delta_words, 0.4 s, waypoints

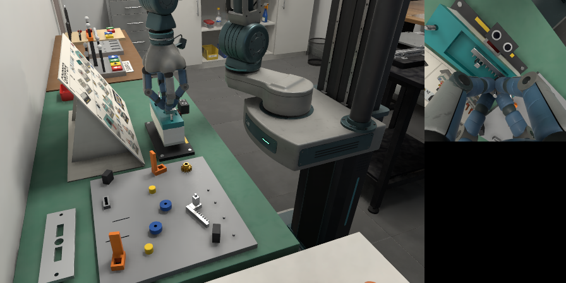R -123 372 802, 0 100 0, 34 0 -94, 5, tips 0 -12 157, 12 0 157, 0 12 157, -12 0 157. Base. Camera 1359, 0 53 85, 100 1 0

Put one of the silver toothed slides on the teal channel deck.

R down 1 away 1 tipaway 0 close 5t500520488i470500478m500471479r531499477
